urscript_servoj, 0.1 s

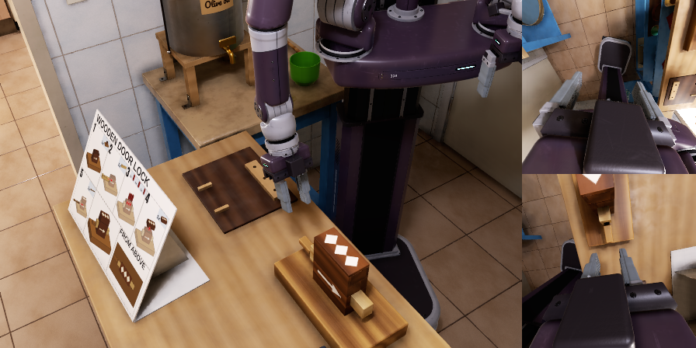R joints 45 38 24 121 118 21 174, 327 -355 185, 32 14 -94, 39 -92 0, 38. L joints -22 -14 29 129 0 36 23, 267 103 375, 0 0 -100, 0 -100 0, 94. Torso joints 936. Base. Camera 1125 -513 1012, -73 8 -67, 15 99 -5
servoj([0.7843, 0.6674, 0.4172, 2.1049, 2.0641, 0.3714, 3.0299]) # right
rq_move(152) # right
servoj([-0.3922, -0.2434, 0.5061, 2.2534, -0.0011, 0.6266, 0.3931]) # left
rq_move(0) # left
set_torso([0.936])
set_base([0.000, 0.000, 0.0000])

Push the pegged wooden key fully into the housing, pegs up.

halt
